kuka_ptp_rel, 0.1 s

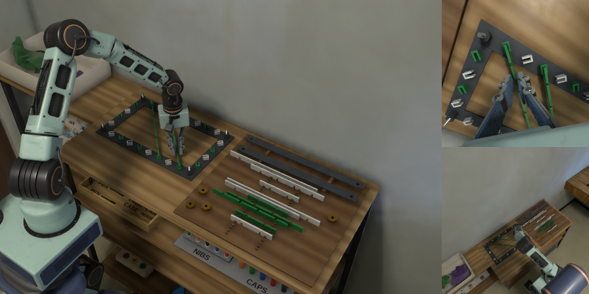R joints -25 44 -38 104 38 45 -78, 525 -31 41, 1 1 -100, -70 71 0, 12. Torso joints 331. Base. Camera -388 -826 1147, 61 41 -67, 55 -83 0

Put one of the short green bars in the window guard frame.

PTP_REL {A1 -0.06, A2 -1.44, A3 -0.68, A4 -0.10, A5 -1.38, A6 1.26, A7 0.05}
